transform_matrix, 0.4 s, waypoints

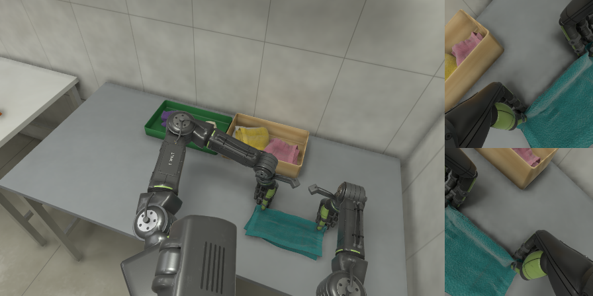R 559 78 25, -36 -26 -90, 62 66 -44, 0, tips 16 35 125, 21 50 126, 5 50 125, -12 47 122, -28 49 109. L 437 236 24, -37 -27 -89, -79 -41 45, 1, tips 15 -35 126, 22 -51 126, 2 -50 126, -12 -47 122, -28 -49 110. Base. Camera -8 -174 972, 35 57 -74, 87 -49 3
right matrix: -0.701 0.616 -0.360 0.559 0.709 0.656 -0.258 0.078 0.077 -0.436 -0.897 0.025; gripper: 0.000; thumb: 0.016 0.035 0.125; index: 0.021 0.050 0.126; middle: 0.005 0.050 0.125; ring: -0.012 0.047 0.122; little: -0.028 0.049 0.109
left matrix: 0.488 -0.792 -0.368 0.437 -0.871 -0.410 -0.271 0.236 0.064 0.453 -0.889 0.024; gripper: 0.001; thumb: 0.015 -0.035 0.126; index: 0.022 -0.051 0.126; middle: 0.002 -0.050 0.126; ring: -0.012 -0.047 0.122; little: -0.028 -0.049 0.110
base: 0.000 0.000 0.000

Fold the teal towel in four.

right matrix: -0.703 0.629 -0.333 0.561 0.708 0.664 -0.241 0.078 0.069 -0.405 -0.912 0.026; thumb: 0.016 0.035 0.123; index: 0.021 0.060 0.126; middle: 0.004 0.063 0.125; ring: -0.013 0.063 0.122; little: -0.029 0.064 0.110
left matrix: 0.486 -0.805 -0.340 0.439 -0.872 -0.421 -0.251 0.237 0.059 0.418 -0.906 0.025; gripper: 0.000; thumb: 0.016 -0.035 0.123; index: 0.021 -0.061 0.126; middle: 0.003 -0.060 0.126; ring: -0.014 -0.062 0.122; little: -0.029 -0.066 0.110
